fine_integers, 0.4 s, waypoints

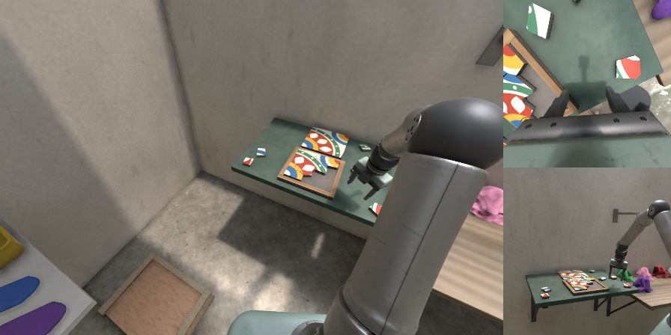R 531 -222 68, 11 6 -99, -83 -55 -12, 70. Camera 14 154 665, 72 4 -70, 5 -100 0
53143,-22236,6831,-26768,14352,-1083,7009

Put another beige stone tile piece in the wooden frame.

48721,-28268,5379,-22717,21469,-63,7009
